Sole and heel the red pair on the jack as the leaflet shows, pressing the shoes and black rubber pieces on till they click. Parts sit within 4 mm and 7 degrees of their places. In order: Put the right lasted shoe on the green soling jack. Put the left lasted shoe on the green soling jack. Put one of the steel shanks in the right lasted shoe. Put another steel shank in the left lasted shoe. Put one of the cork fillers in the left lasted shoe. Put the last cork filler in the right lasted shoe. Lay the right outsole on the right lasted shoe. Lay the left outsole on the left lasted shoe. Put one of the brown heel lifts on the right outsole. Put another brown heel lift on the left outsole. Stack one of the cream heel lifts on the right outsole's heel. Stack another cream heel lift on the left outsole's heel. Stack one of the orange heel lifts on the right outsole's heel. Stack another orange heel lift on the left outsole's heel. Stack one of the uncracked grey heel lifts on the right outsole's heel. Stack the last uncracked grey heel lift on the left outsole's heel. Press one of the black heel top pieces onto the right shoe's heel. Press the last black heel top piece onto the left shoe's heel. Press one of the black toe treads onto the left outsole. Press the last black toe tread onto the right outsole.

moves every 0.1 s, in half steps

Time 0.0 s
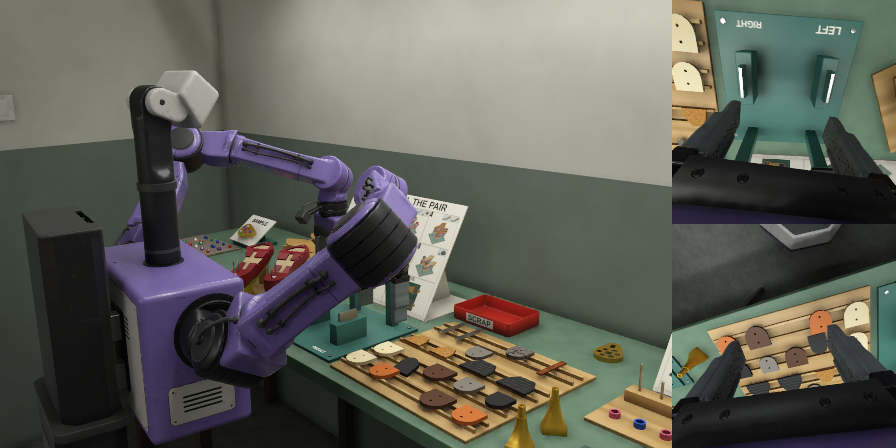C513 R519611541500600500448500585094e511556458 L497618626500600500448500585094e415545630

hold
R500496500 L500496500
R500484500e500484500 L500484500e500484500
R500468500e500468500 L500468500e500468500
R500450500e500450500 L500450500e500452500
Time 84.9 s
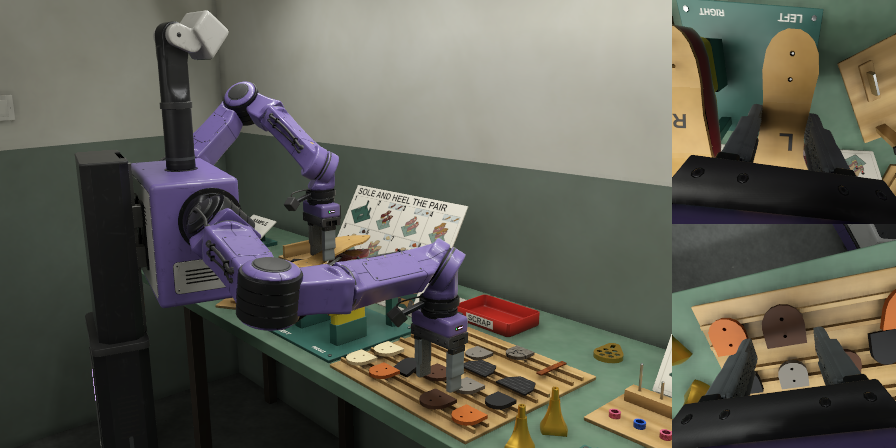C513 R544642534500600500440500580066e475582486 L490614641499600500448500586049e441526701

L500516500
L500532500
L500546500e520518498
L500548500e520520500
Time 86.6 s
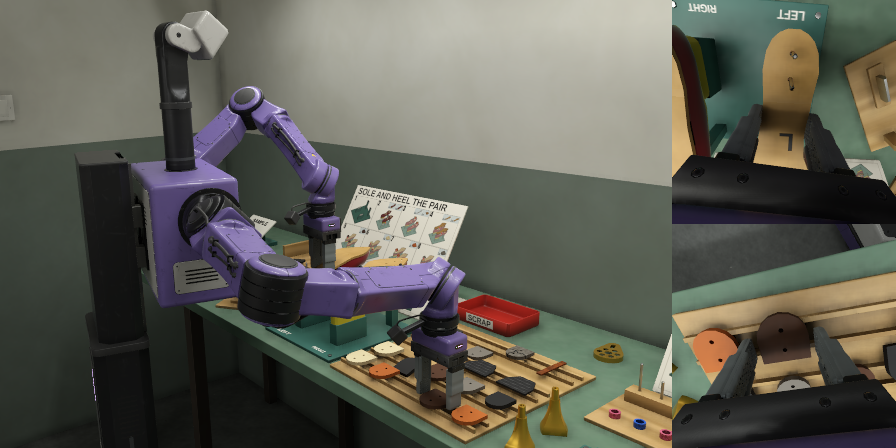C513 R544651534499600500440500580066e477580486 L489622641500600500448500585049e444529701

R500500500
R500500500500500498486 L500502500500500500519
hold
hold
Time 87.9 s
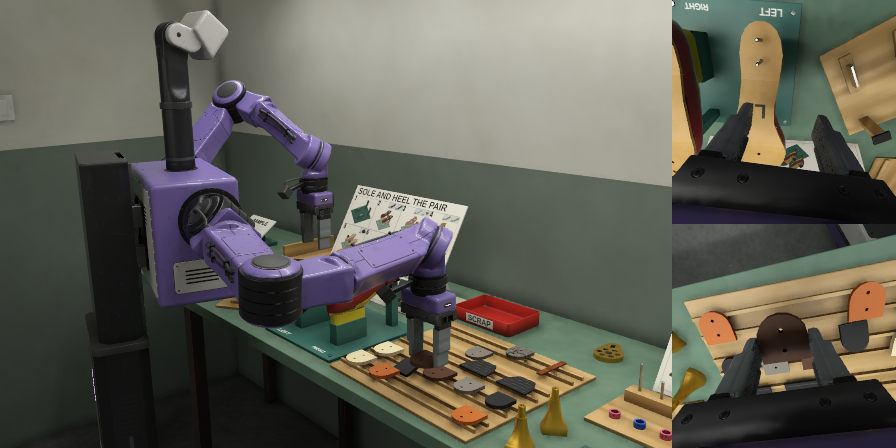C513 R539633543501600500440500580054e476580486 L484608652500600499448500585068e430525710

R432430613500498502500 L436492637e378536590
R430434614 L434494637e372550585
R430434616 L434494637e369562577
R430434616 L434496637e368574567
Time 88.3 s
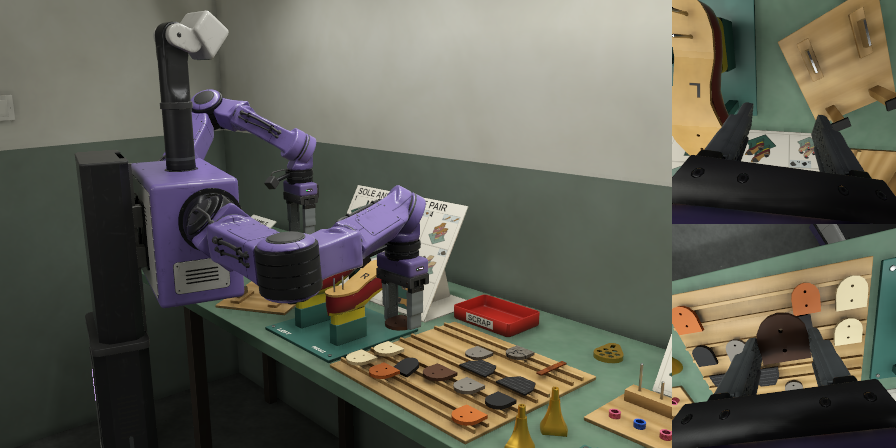C513 R528622560500600499439501579054e483571490 L475606674500600499448501585068e410532725

R430436616502498500500 L436496635e373586557
R430440618 L442498619e388588545
R429446620 L451498598e409586534
R427458624502498502500 L466500563e444562519
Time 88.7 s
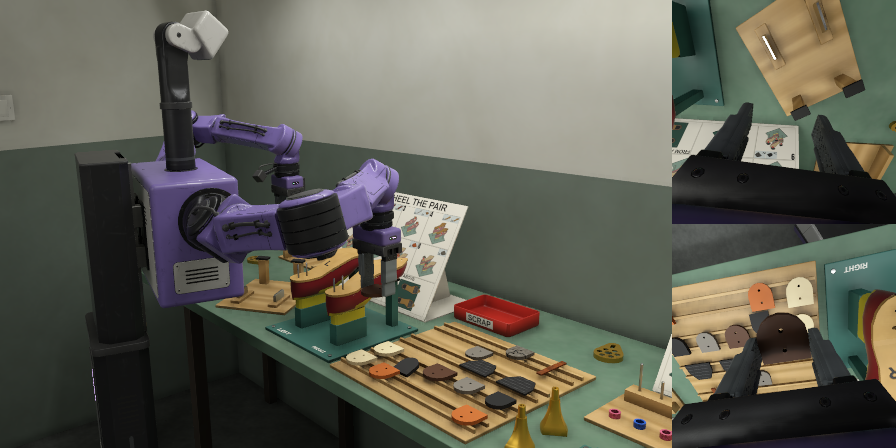C513 R518612578501600500439501579054e492557498 L466606693500600499448501585068e391546733

R425468626 L483502535
R425482628
R425494626502498502500
R439516605e539446608 L500500502502500500500
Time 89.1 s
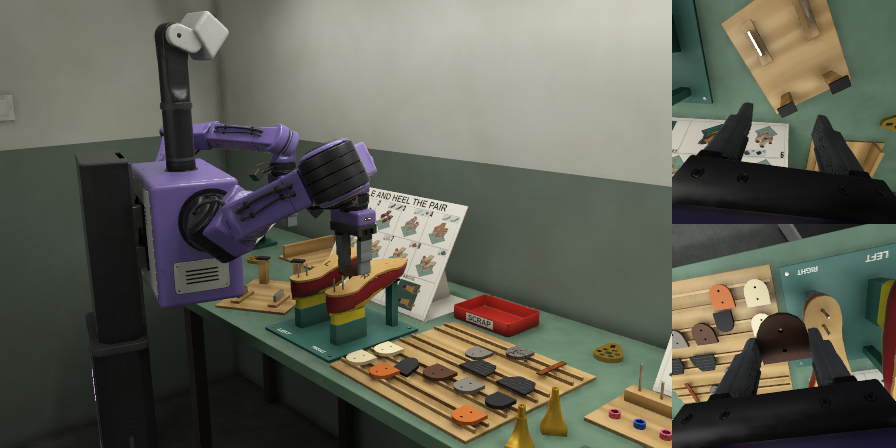C513 R506608598500600499438501579054e500541515 L464606697500600500448500586068e388550734

R453532578e533474583
R472534546
hold
hold
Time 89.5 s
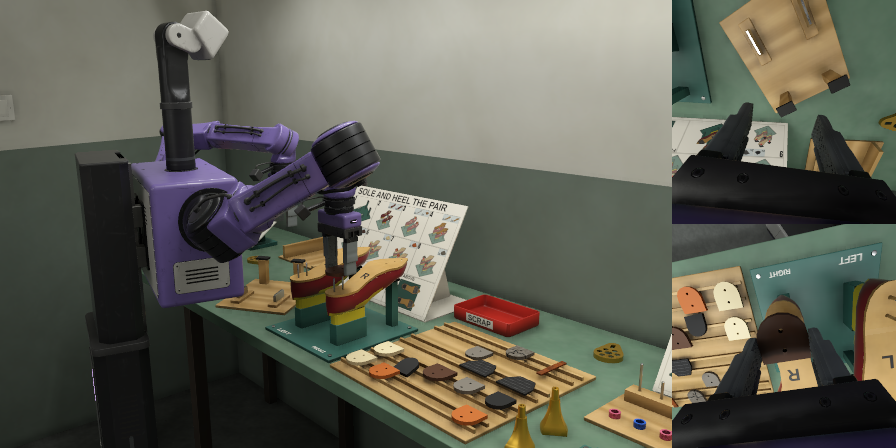C513 R500612607500600500438500578054e504537526 L464606698500600500448500586068e388550734

hold
hold
hold
R502504500
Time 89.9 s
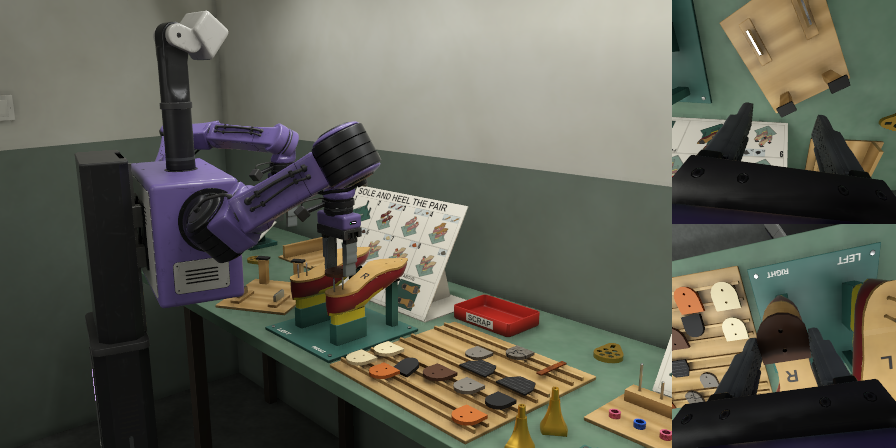C513 R500613608500600500438500578054e505538526 L463606697500600500448500586068e388550734

R504510500
R502514500
R502514500
R500514500
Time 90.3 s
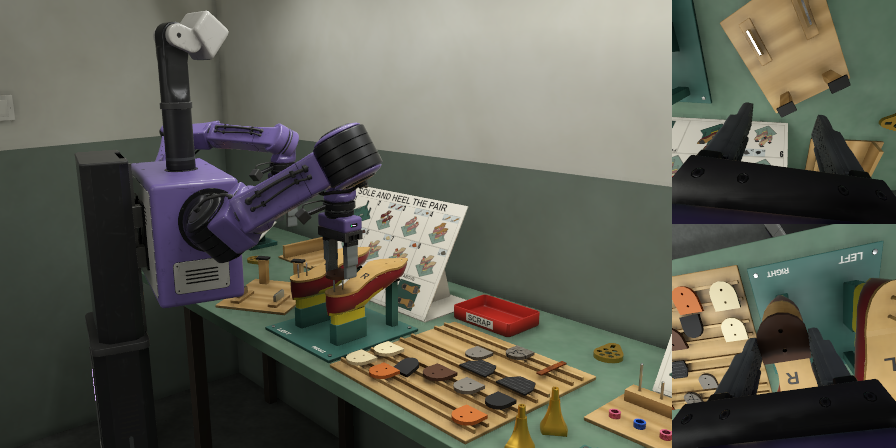C513 R501614608500600500438500578054e505538527 L464606697500600500448500586068e388550734

R500512500
R500512500
hold
hold
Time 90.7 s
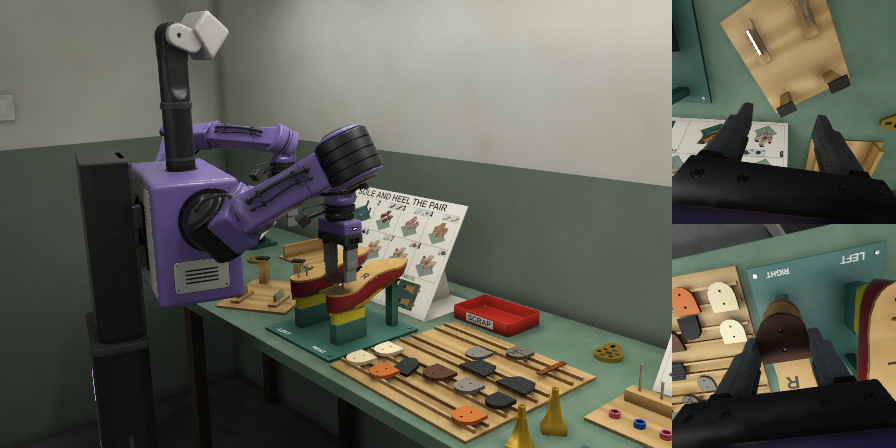C513 R500616608500600500438500578054e505539527 L464606697500600500448500586068e388550734

hold
R500512500
R500524500
R500536500
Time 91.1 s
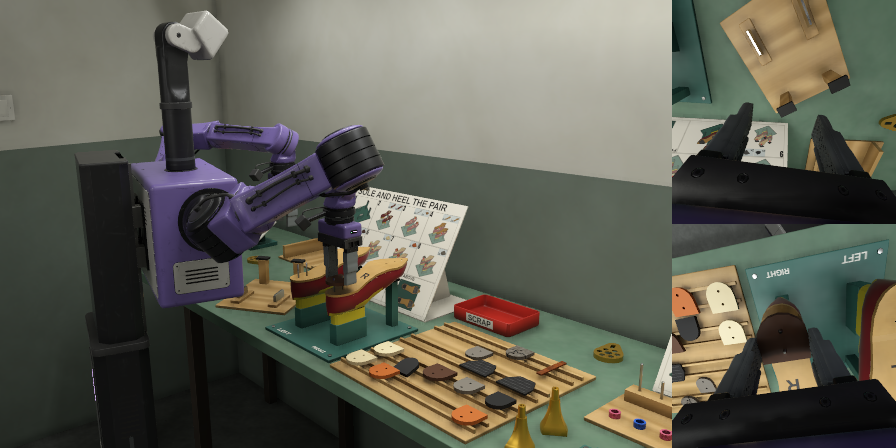C513 R500618608500600500438500578054e506539527 L463606697500600500448500586068e388550734

R500538500
R500530500
R500518500500498500510
Re504506500
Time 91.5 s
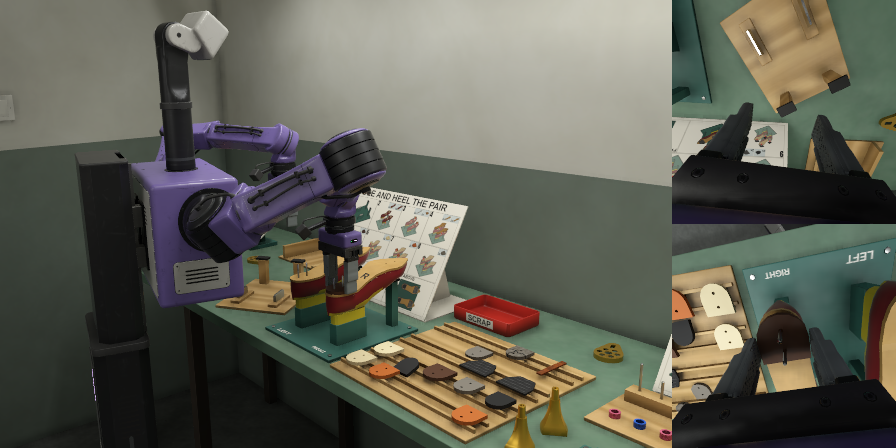C513 R500623608500600500437500578064e507540529 L464606697500600500448500586068e388550734

hold
R502500500500500500500
R502494500
R500474500
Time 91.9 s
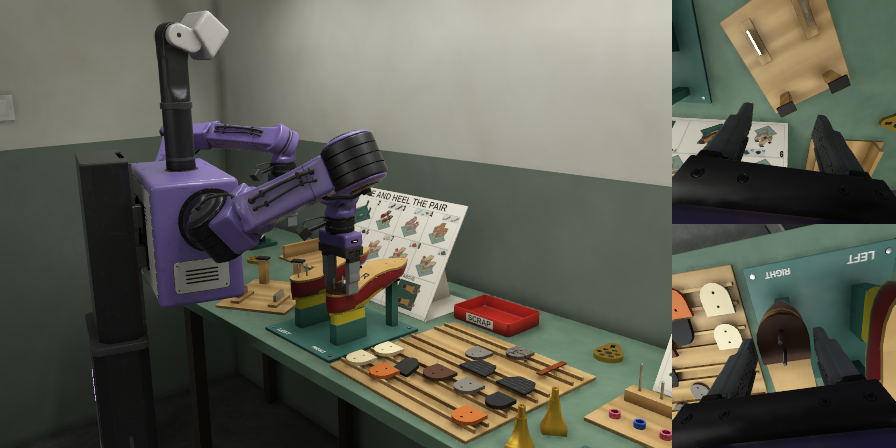C513 R501623608500600500437500578064e507541529 L464606697500600500448500586068e388550734

R502450496e485486485
R515424483500500500503e475484466
R533414467e470492447
R559432443500502500500e468512429
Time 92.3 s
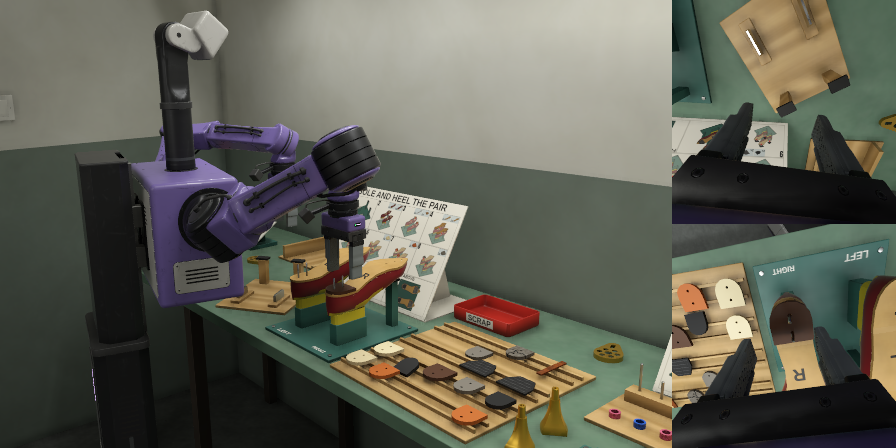C513 R503612605500600500437500578067e504539524 L463606698500600500448500586068e388550734

R579462422e471534419
R592496408e473552417 L500500498
R597518404e475562422
R594542406498502500500e478566432
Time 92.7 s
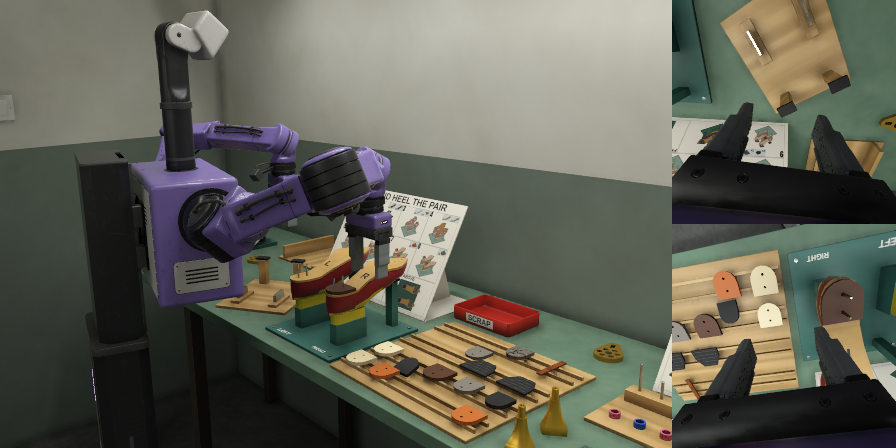C513 R517610592500600501438499578067e500545511 L464606697500600500448500586068e388550734

R590560409e483566446
R586576415e484564452
R581586419498502500500
R579592420
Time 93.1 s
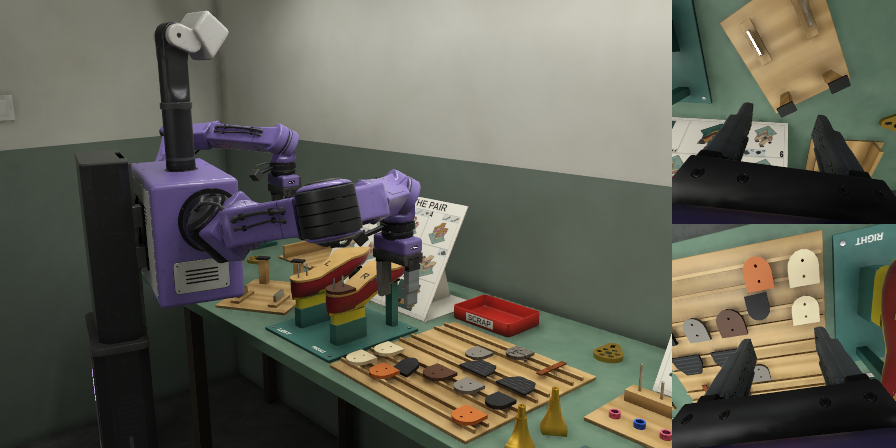C513 R531621579499600500439499579067e497555503 L464606697500600500448500586068e388550734

R577592422
R577594422498502498500
R575592424
R566582431
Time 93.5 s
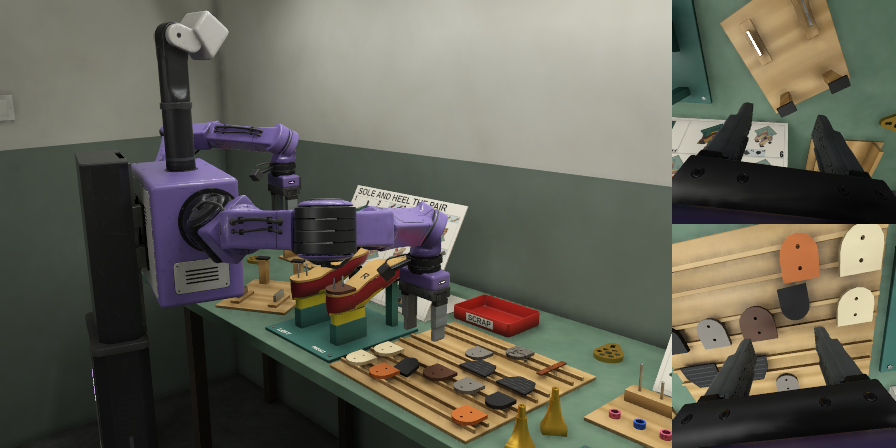C513 R543635567499600500439500580067e496562500 L463606697500600500448500586068e388550734

R555568443
R535546463
R520524480
hold
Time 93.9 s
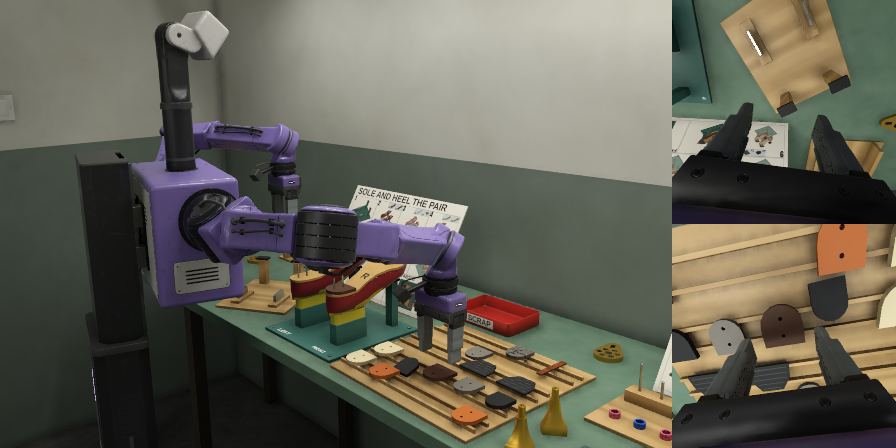C513 R548642561500600500439500580067e496564500 L464606697500600500448500586068e388550734

hold
hold
hold
R500520500500502500500
R500538500
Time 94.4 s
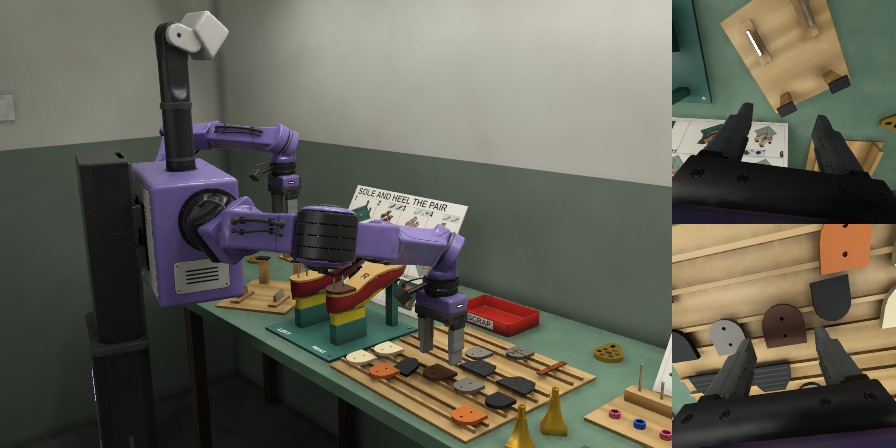C513 R548643561500600500440500580067e496564500 L463606697500600500448500586068e388550734

R498550500
R500550500
R500536500502500500500
hold
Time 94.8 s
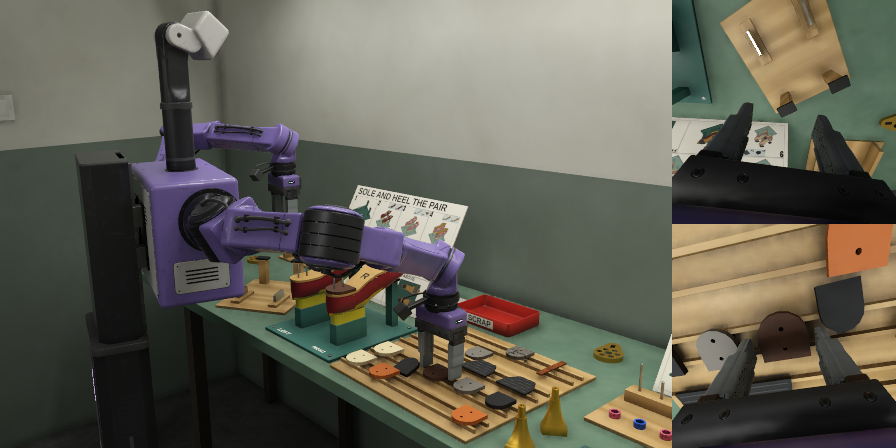C513 R548651561500600500440500580067e498565501 L464606697500600500448500586068e388550734

hold
hold
hold
R500500500500500500484
hold
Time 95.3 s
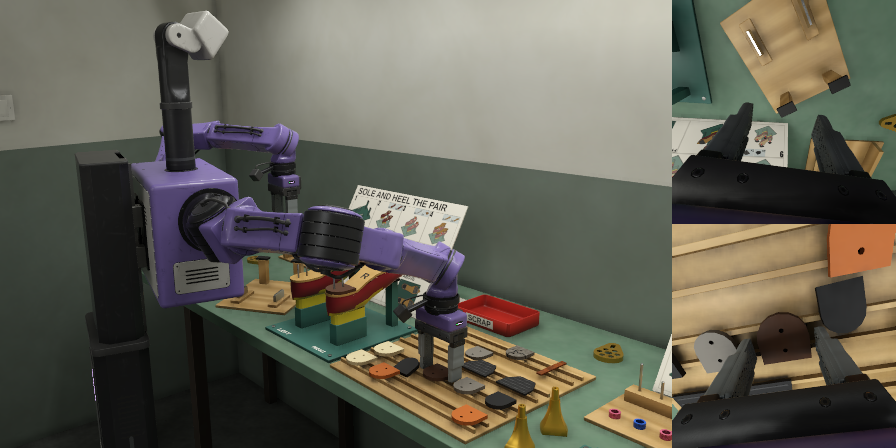C513 R548651561500600500440500580058e498565501 L463606697500600500448500586068e388550734

hold
hold
R498494500
R498470502500500500496e491500491
R496440504e485496487
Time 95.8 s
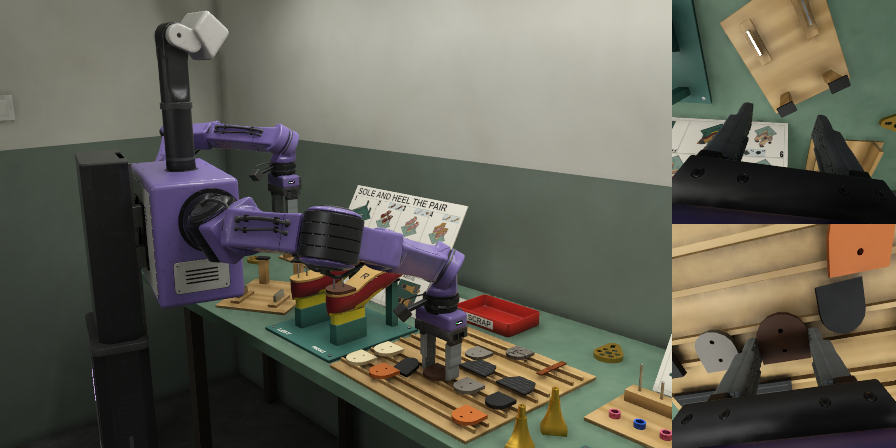C513 R548650561500600500440500580054e497565501 L464606697500600500448500586068e388550734

R485408517e483488487
R469388533e487482491
R447386556
R429392574
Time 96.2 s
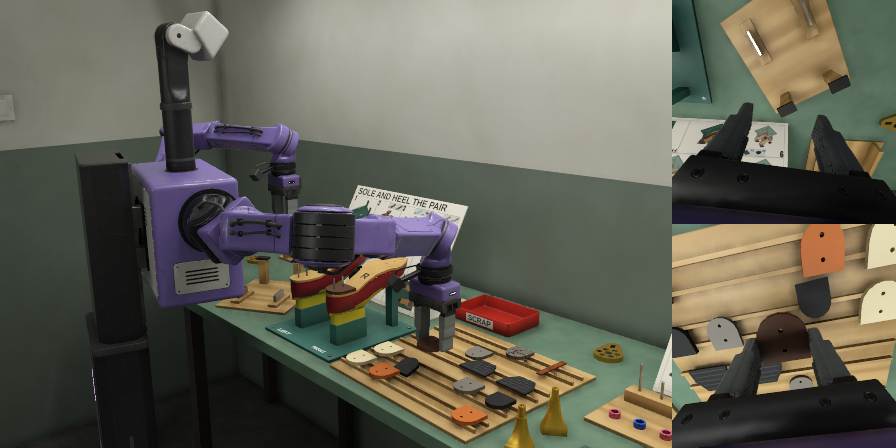C513 R545635565500600501440500580054e495563499 L464606697500600500448500586068e388550734

R418402587
R414406591
R410412595e521442540
R407416596500498502500
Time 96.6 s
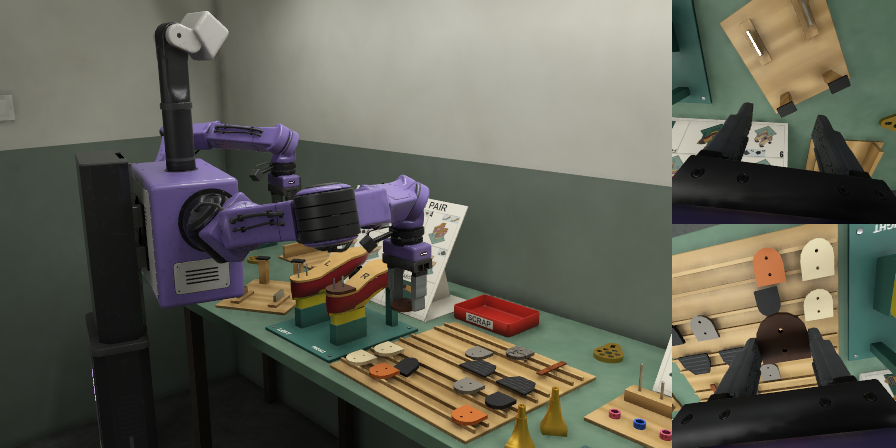C513 R532620579501600500440500580054e497556503 L463606697500600500448500586068e388550734

R403428600
R401442604
R396460610e525428582
R392476611e528432597
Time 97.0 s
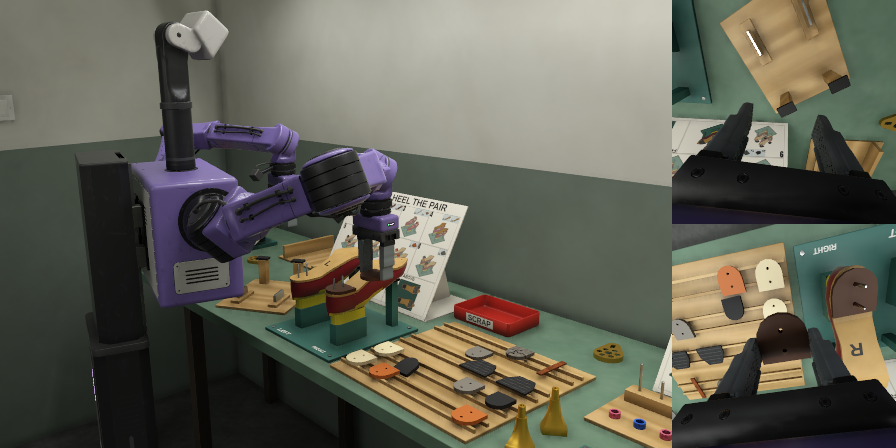C513 R517610594500600500439500580054e500544513 L463606697500600500448500586068e388550734

R390488615e527438607
R390496615502498502500e522440618
R390498615e515444628
R390500615e507450633
